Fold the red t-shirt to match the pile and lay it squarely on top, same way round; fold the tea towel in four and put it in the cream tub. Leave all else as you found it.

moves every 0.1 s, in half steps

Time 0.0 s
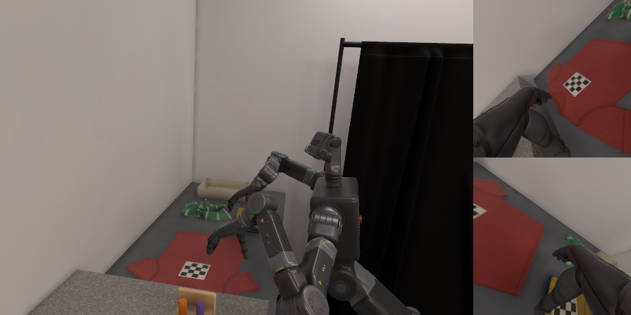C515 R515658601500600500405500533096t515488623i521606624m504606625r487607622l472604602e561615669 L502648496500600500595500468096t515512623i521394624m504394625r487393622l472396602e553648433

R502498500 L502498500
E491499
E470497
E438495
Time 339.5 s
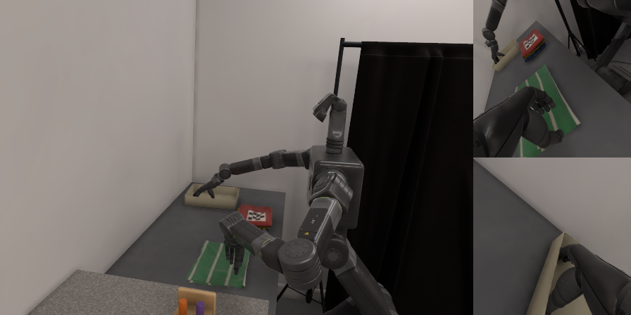C515 R465686686500600500401500517096t515488623i521606624m504606625r487607622l472604602e564615681 L511674515499599490487489401046t515484625i521422626m504422625r488422622l473420609e547615432

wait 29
R500498490
R496498480
R494498467
R490496459
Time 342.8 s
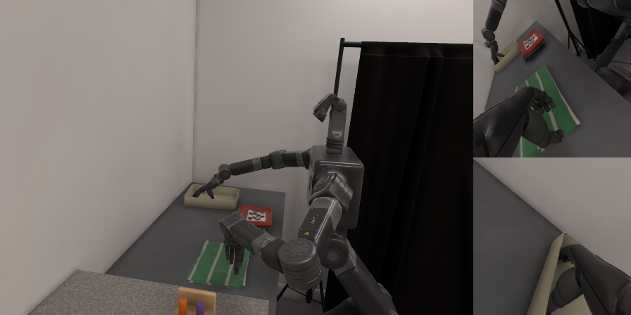C515 R464686682500600500401500517096t515488623i521606624m504606625r487607622l472604602e563615681 L511674515499599490487489401046t515484625i521422626m504422625r488422622l473420609e547615432

R489496453500502500500
R490498455i501501500
R492498457
R492498457
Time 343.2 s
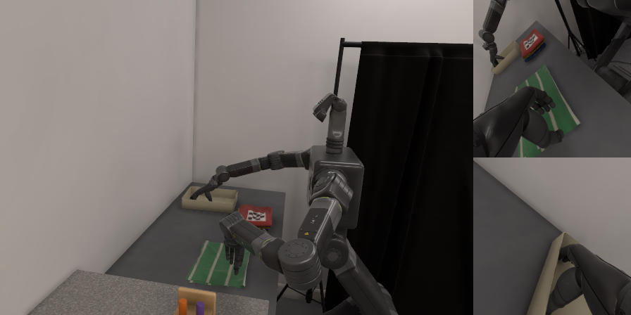C515 R462686673500600500402500518096t515488623i521605624m504606625r487607622l472604602e561616680 L511674515499599490487489401046t515484625i521422626m504422625r488422622l473420609e547615432

R493498454
R493498454i500501500
R493498454500502500500
R492498455e484498489
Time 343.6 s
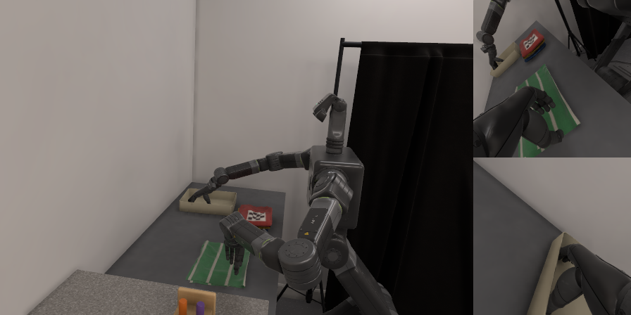C515 R461686665500600500402500518096t515488623i521606624m504606625r487607622l472604602e559617678 L511674515499599490487489401046t515484625i521422626m504422625r488422622l473420609e547615432

R492496455t500500499
R492496457
R493498454t501500499
R493498454500502500500t501500500
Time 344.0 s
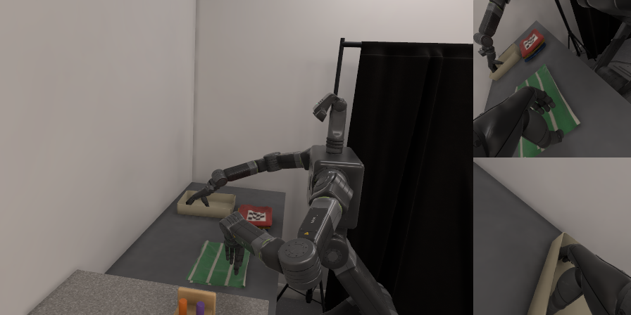C515 R459686655500600500402500518096t515489622i521606624m504606625r487607622l472604602e556617675 L511674515499599490487490401046t515484625i521422626m504422625r488422622l473420609e547615432

R493498454t501501501
R494498456t501503501
R494498456t501504501
R494498456
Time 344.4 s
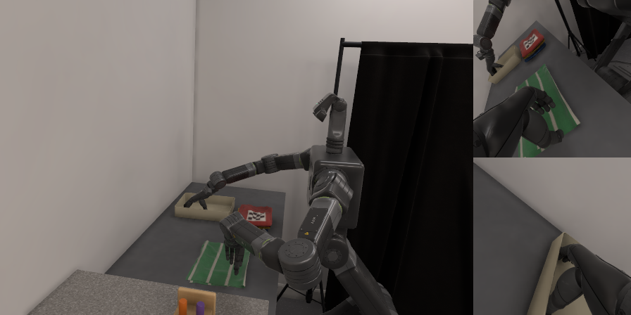C515 R458686646500600499402500519096t515490623i521606624m504606625r487607622l472604602e552619672 L511674515499599490487490401046t515484625i521422626m504422625r488422622l473420609e547615432

R494498456500502500500t501501500
R493498454
R492498457e478502482
R494498456e478500482
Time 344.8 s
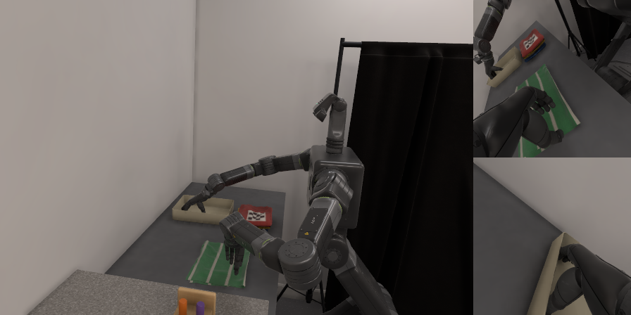C515 R456686636500600499402500520096t515492623i521606624m504606625r487607622l472604602e549620668 L511674515499599490487490401046t515484625i521422626m504422625r488422622l473420609e547615432

R494496456
R493496454t501500500
R494498456500502502500
R496498456
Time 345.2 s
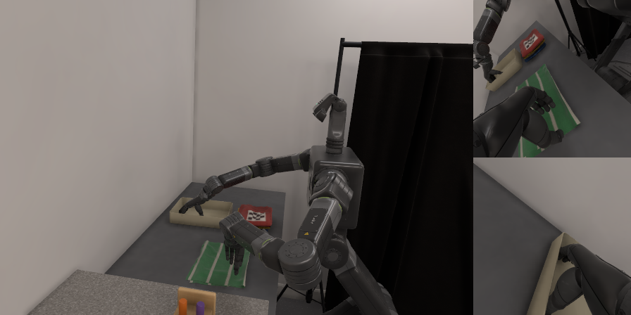C515 R454685627500600500402500520096t516492623i521606624m504606625r487607622l472604602e545621664 L511674515499599490487490401046t515484625i521422626m504422625r488422622l473420609e547615432

R498498456
R498498456
R496498456
R496498456t501500500
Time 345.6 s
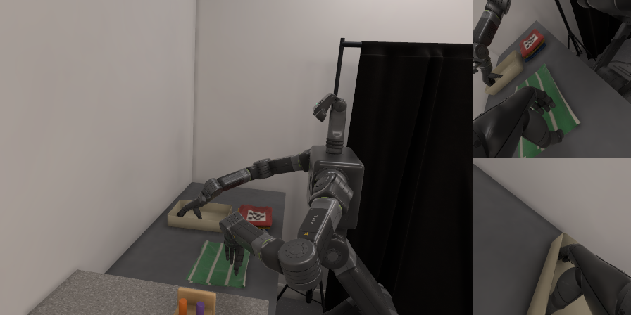C515 R454685617500600499402500521096t516492623i521606624m504606625r487607622l472604602e542623659 L511674515499599490487490401046t515484625i521422626m504422625r488422622l473420609e547615432

R496498456500502500500e479500473
R496498456
R497498462
R500498467
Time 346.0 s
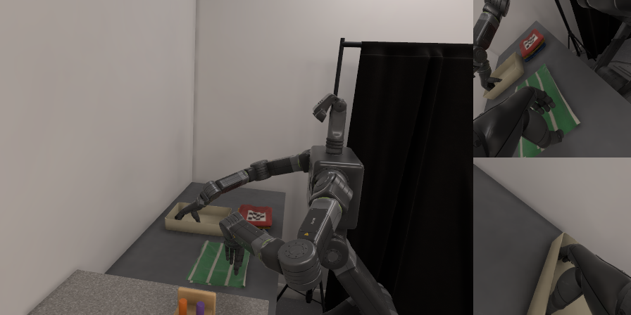C515 R453686609500600499402500521096t516492623i521606624m504606625r487607622l472604602e538623653 L511674515499599490487490401046t515484625i521422626m504422625r488422622l473420609e547615432

R500498476
R501498482
hold
hold
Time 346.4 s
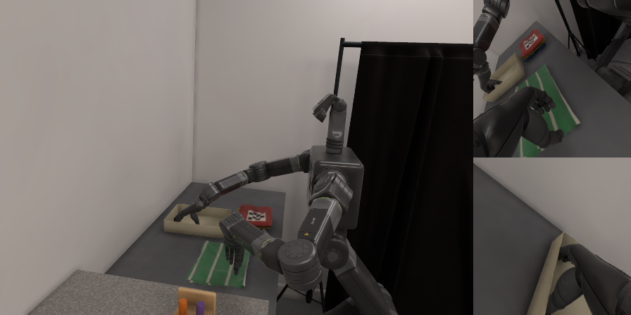C515 R452685604500600499402500521096t516492623i521606624m504606625r487607622l472604602e537624651 L511674515499599490487490401046t515484625i521422626m504422625r488422622l473420609e547615432

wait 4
R501498504
hold
hold
Rt499497500
Rt499496500
hold
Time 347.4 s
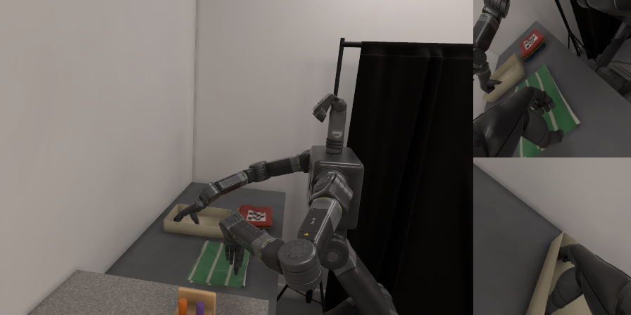C515 R452686605500600500402500521096t516489623i521606624m504606625r487607622l472604602e537624651 L511674515499599490487490401046t515484625i521422626m504422625r488422622l473420609e547615432

hold
hold
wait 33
R505478505t500508501i500493501m500497500r500497500l500498501
R505458507500498500500t500513501i500488501m500491500r500491500l500494503
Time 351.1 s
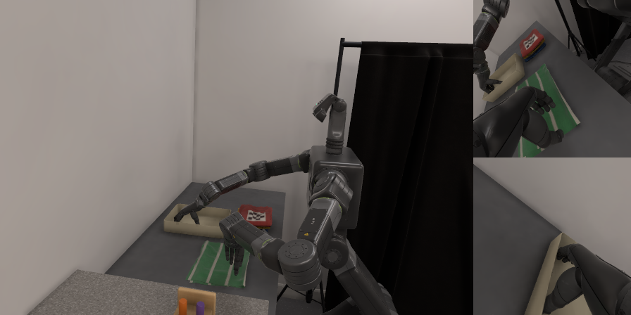C515 R453683605500600500402500521095t516493624i521601625m504604625r487605622l472603603e537623651 L511674515499599490487490401046t515484625i521422626m504422625r488422622l473420609e547615432

R504434509500496500500t500516501i500485501m500487500r500488500l500492504
R506424509500494500500t499513500i500487500m500488500r500488500e498460523 L502500500502500500500
R507428507500494500500t499513500i500488500m500488500r500488500l500495502
R509444502500492500500t500507500i500490500m500488500r500488500l501492503
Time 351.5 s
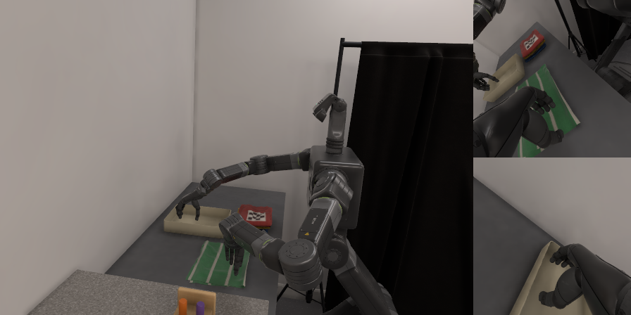C515 R453669607500600500402500517061t515510624i521584625m504588625r487589622l472594607e537616656 L511674515499600491486491401046t515484625i521422626m504422625r488422622l473420609e547615432

R509462494500486500500t500506500i500495500m500489500r500489500l501488502 L502498500502500502500
R510474488502478500500i500497500m500495500r500495500
R510480476502472500500m499500500r500496500l500493500 L502500500502498500500
R511484463500470500500t501511499i500493500m500499500 L502500500502500500500
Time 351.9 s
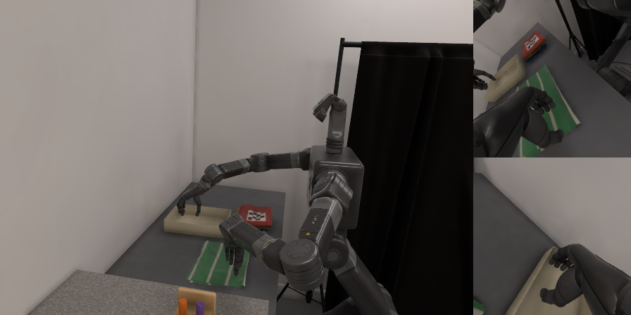C515 R455664603500600501400500501051t515514624i521580625m504582625r487581622l473582609e537614658 L511675515499600492487492401046t515484625i521422626m504422625r488422622l473420609e548615432

R511486451500472500500t500501500i500499500m500499500 L502500500502500500500
R514486442502472500500t501509499i500495499m500495499 L502498500502500500500
R514488432502470500500t500495500i500503500m500499500 L502498500502500500500
R515488428500470502500e481492475 L502498500502500500500
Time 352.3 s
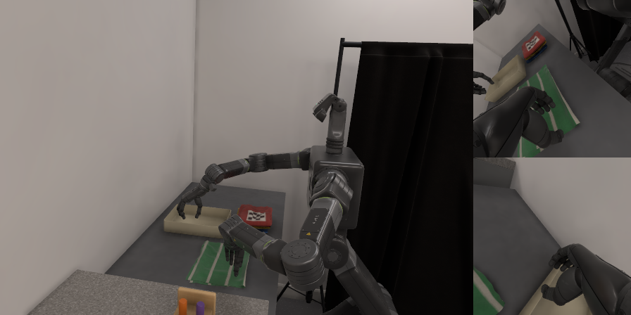C515 R458662590500600502402500480044t515519624i521577625m504579625r487580622l473582609e535613655 L511675514499600494487494401046t515484625i521422626m504422625r488422622l473420609e548615431

R515490426500472502500e481492473
R516490424500472500500e480494467 L502500502502500500500
R517494426500472500500e479498465
R515494426500472500500 L502500502502500502500
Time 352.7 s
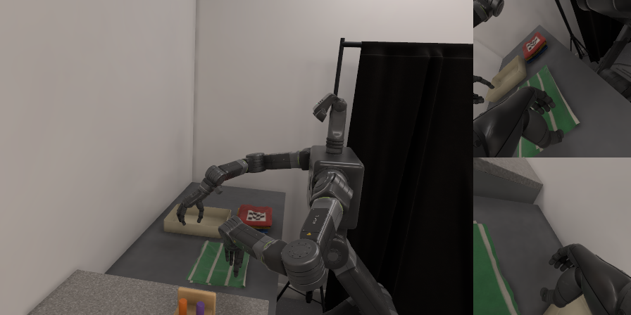C515 R460661576499600502407500463049t515515624i521579625m504579625r487580622l473582609e531612648 L511675514500600495487495401046t515484625i521422626m504422625r488422622l473420609e549615431

R515496430502472500500
R516494432502472502500 L502498500502500500500
R516498436500472502500
R515500438500470500500 L502500500502500500500
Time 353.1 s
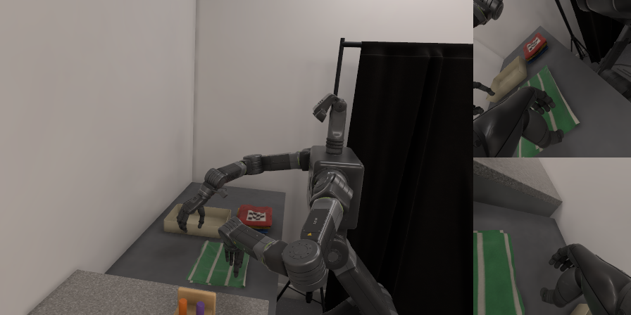C515 R464661560498600503418500442050t515515624i521579625m504579625r487580622l473582609e527612640 L511675514500600496487496401046t515484625i521422626m504422625r488422622l473420609e549614431

R515502438502470500500 L502500502502500500500
R514504436502472500500 L502500500502500500500
R516508432502472500500 L502500500502500500500
R516510432502472500500 L502500500502500500500
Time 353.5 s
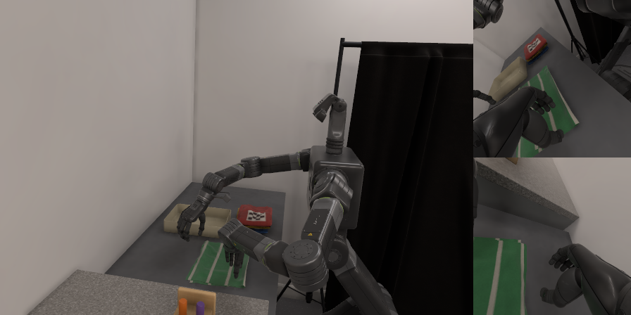C515 R466662548498600505430502428050t515515624i521579625m504579625r487580622l473582609e525613631 L511676514500600498487498401046t515484625i521422626m504422625r488422622l473420609e550614431

R516510434502472502500e488498447 L502498500502500500500
R516512436502472502500 L502500500502500502500
R515516438502472500500 L502500500502500502500
R516520442502472500500 L502502500502500500500
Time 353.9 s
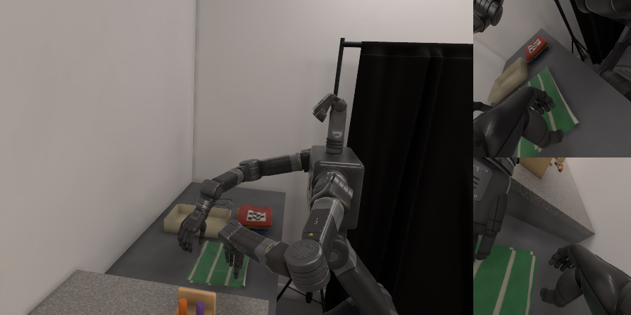C515 R470666532497600506449504414050t515515624i521579625m504579625r487580622l473582609e523613619 L511676514500600500487500401046t515484625i521422626m504422625r488422622l473420609e551614430

R514520444502470500500
R515522448502470502500 L502502502502500500500
R514526457500474502500 L502504502504500499500
R511530463500476500500 L502506500504500499500
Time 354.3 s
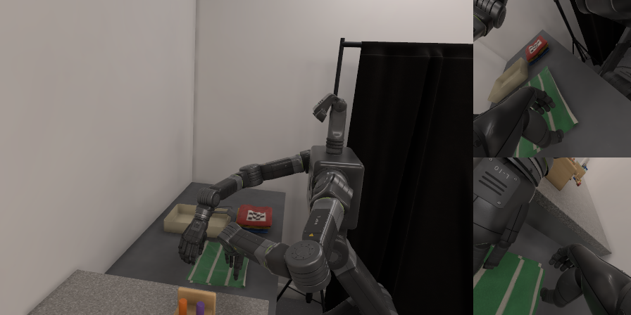C515 R472670523495600507465505406050t515515624i521579625m504579625r487580622l473582609e523616608 L511677513500600502487502401046t515484625i521422626m504422625r488422622l473420609e551614430

R509536474500482500500 L502510500504500499500
R508542480500486500500 L504514499504500499500
R508538488500492500500 L504514499
R504528491500494500500 L502508500502500502500
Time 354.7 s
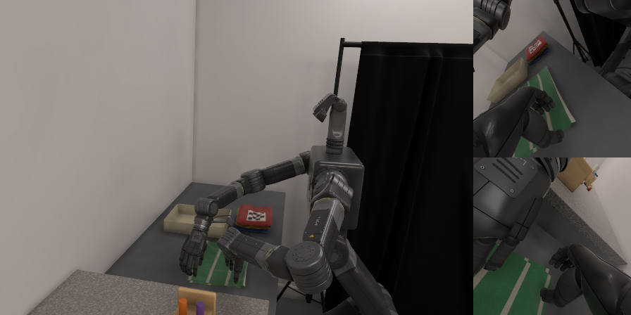C515 R474680518495600507476505403050t515515624i521579625m504579625r487580622l473582609e525620601 L511680513501600504487504401046t515484625i521422626m504422625r488422622l473420609e552615430

R503514495 L502504502
L502500502
hold
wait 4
L504496501
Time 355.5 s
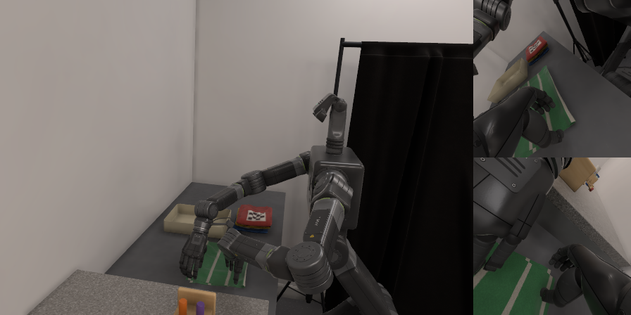C515 R474681517495600507476505403050t515515624i521579625m504579625r487580622l473582609e526621600 L511681513500600505487505401046t515484625i521422626m504422625r488422622l473420609e552615430

hold
hold
hold
R502500502 L500502502
R504504501 L500504502
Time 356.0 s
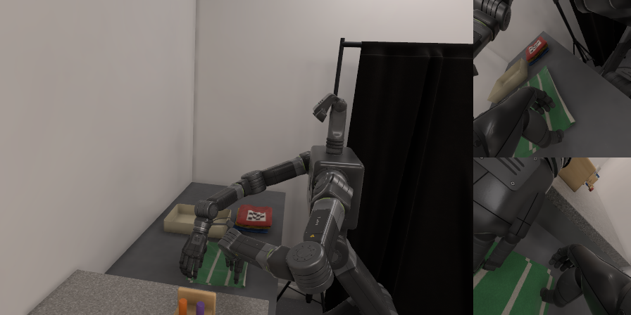C515 R474681517495600507476505403050t515515624i521579625m504579625r487580622l473582609e526621600 L511681513500600505487505401046t515484625i521422626m504422625r488422622l473420609e552615430

R504508501 L502508502
R506510499 L502510502
R506512499 L502512502
R506512499 L502512502
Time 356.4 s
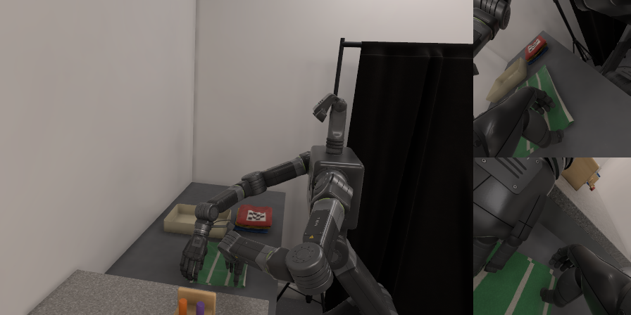C515 R474684517495600507476505403050t515515624i521579625m504579625r487580622l473582609e527623599 L511683513500600505487505401046t515484625i521422626m504422625r488422622l473420609e552616430

R504512499 L502512502
R504510499 L503512504
R504508499 L503510504
R504508501 L502508502
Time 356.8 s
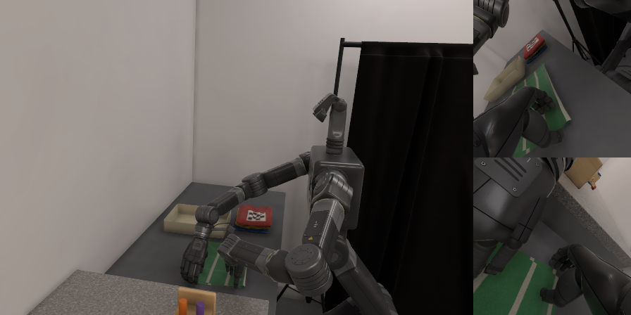C515 R475686517495600507476505403050t515515624i521579625m504579625r487580622l473582609e527624598 L512686513500600505487505401046t515484625i521422626m504422625r488422622l473420609e552617431

R504506501 L500504502
R504504501 L500502502
hold
hold
R503504504t500505500i500495500m500495500r500495500l500494500 Lt500494500i500505500m500505500r500505500l500505500
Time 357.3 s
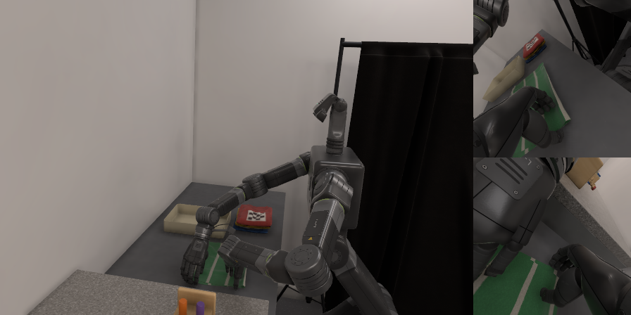C515 R475687516494600506476505403049t515515624i521579625m504579625r487580622l473582609e528624598 L511687513500600505487505401047t515484625i521422626m504422625r488422622l473420609e552618431

hold
R503504506m500495500r500495500l500494500 L502500502i500505500m500505500r500506500l500505500
Rt500504500i500495500m500495500r500495500l500494500 Lt500495500i500506500m500505500r500506500l500505500
Rm500495500r500495500l500494500 Lt500495500i500506500m500505500r500506500l500505500
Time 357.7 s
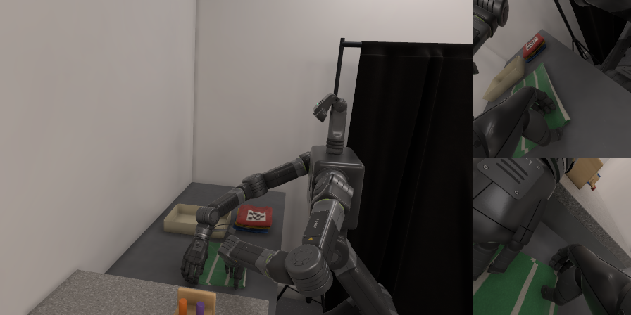C515 R475687516494600506476504403040t515520624i520576625m504573625r487574622l473574609e528625598 L512687513500600505487505401036t515480625i521428626m504429625r488429622l473427609e552618431

Rt500503500i501495500m500495500r500495500l500495500 Lt500494500i500506500m500505500r500506500l500505500
Rt500503500i501495500m500495500r500495500l500495500 Lt500494500i500506500m500505500r500506500l500505500
Rt500503500m500495500r500495500l500495500 Lt500493500i500506500m500505500r500506500l500505500
Rt500503500i500495500m500495500r500495500l500495500 Lt500493500i500506500m500505500r500506500l500505500
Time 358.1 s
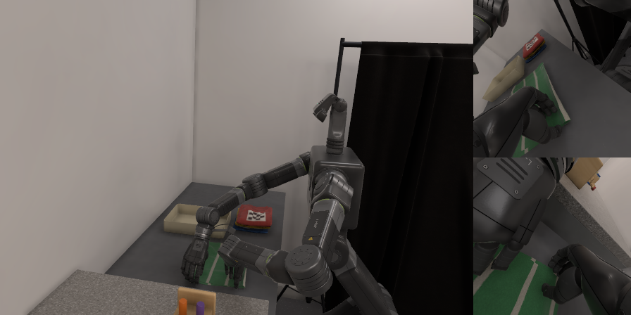C515 R475687516494600506476504403031t516523624i521572625m504567625r487567622l472567609e528625599 L512687513500600505487505401024t515474625i521436626m504435625r488436622l473433609e552618431

Rt499503500i500495500m500495500r500495500l500495500 Lt500493499i500506500m500505500r500506500l500505500
Rt499503500i500495500m500495500r500495500l500495500 Lt500492499i500506500m500505500r500506499l500505500
Rt500503500i500494500m500495500r500495500l500495500 Lt500493500i500506500m500505500r500506499l500505500
Rt500504500i500494500m500495500r500495500l500495500 L500500502t500495500i500507500m500506500r500506500l500505500
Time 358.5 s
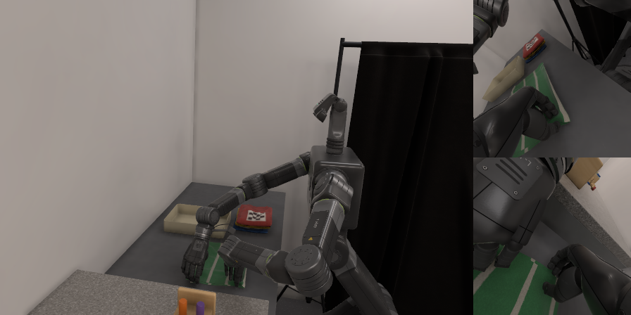C515 R475687516494600506476504403023t515526624i521568626m504561625r487561622l472561609e528625599 L512687513500600505487505401009t515466625i521443626m504441626r488444621l472439609e552618431

Rt500504500i500494500m500495500r500495500l500495500 L500500502t500494500i500507500m500506500l500505500
Rt500504500i500494499m500495500r500494500l500495500 Lt500493499i500508498m500506499r500505500l500505500
Rt500504500i500493499m500495500r500494500l500495500 Lt500492499i500508497m500507499r500506500l500505500
Rt500504500i500494500m500495500r500494500l500495500 Lt500496499i500504499m500507499l500505500
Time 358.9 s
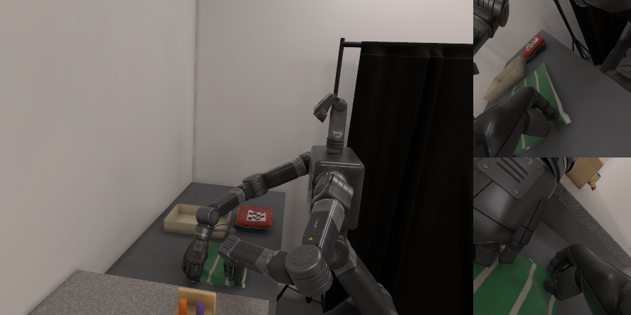C515 R475687517495600506476505403011t515531624i521561625m504554625r487554622l472554609e528625598 L512687513500600505487505401001t515465626i521451625m504447626r487450622l472446609e552618431

Rt500504500m500495500r500494500l501495500 Lm500506500l500505500
Rt500504500i500496500m500495500r500495500l501496500 Lt501487496i499505498m500502498
Rt500505501i500494500m500495500 Lt503473490i498513494m501505496
Rt500505500i500494499 Lt505462482i497519491m501508495
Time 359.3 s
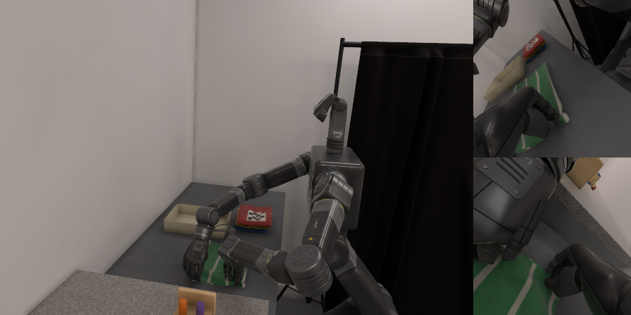C515 R475687516495600506476505403002t515535625i521556626m504549626r487548622l473549609e528625598 L512687513500600505487505401000t514465625i520452625m504450625r487453622l472451609e552618431

Rt500506500i500494500 Lt506458479i498521489m501509495
Rt500508499i500493499
Ri500493498
Rt500508499i500494498
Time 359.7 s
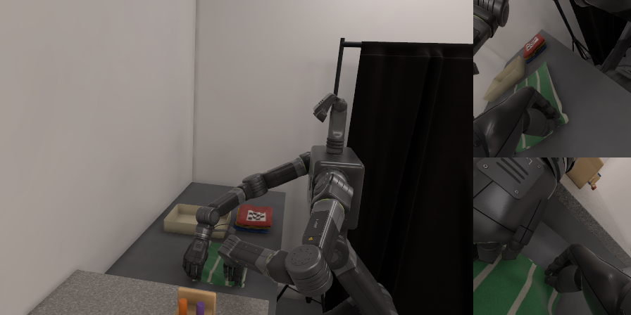C515 R475687516495600506476505403000t515539625i522552626m504548626r487547622l473549609e528625598 L512687513500600505487505401000t514462625i522451625m503450625r487453622l472451609e552618431

Rt501510497i499493498m500497498
Rt502523490i498489495m501493496
Rt504535482i497482492m501490494
Rt506536480i498480490m501490494
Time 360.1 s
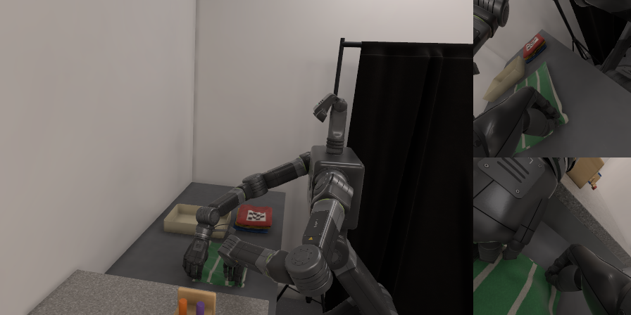C515 R475687517495600507476505403000t514543624i521548625m505545625r487547622l473549609e528625598 L512687513500600505487505401000t514462625i522451625m503450625r487453622l472451609e552618431

R501502504
Rt506533481
R501502506m501491495
R501502506 L501502504
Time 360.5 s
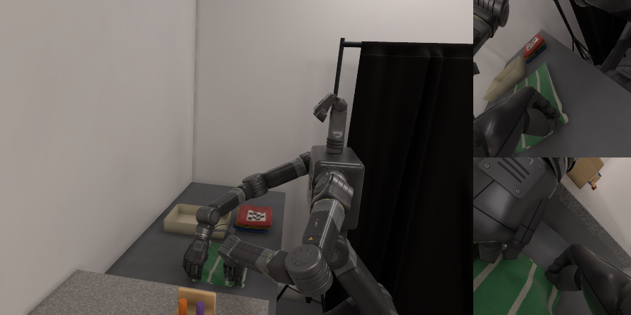C515 R475687517495600506476505403000t513546623i521549625m504546625r487547622l473549609e528625599 L512687513500600505487505401000t514462625i522450625m503450625r487453622l472451609e552618431

R501504506 Le496496501
R501504508
hold
hold
